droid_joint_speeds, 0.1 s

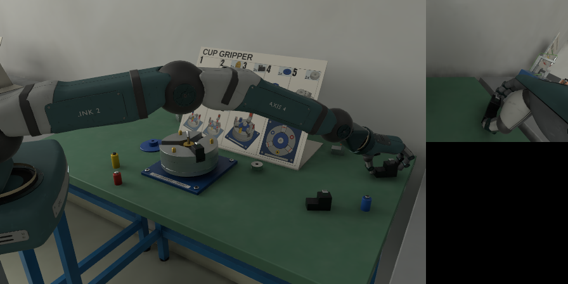R joints -1 76 39 8 23, 915 35 30, 36 23 -90, 91 -30 28, 49, tips 15 15 124, 24 79 125, 7 79 125. Torso joints 626. Base. Camera 303 -649 505, 21 88 -43, 97 -25 -3

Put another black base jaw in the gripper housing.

[-0.01, -0.73, 1.42, -0.68, 0.00, 0.64, 0.000, 0.000, 0.000, 0.000, 0.000, 0.000, 0.000, 0.000, 0.000, -0.001, 0.000, 0.000, 0.00]
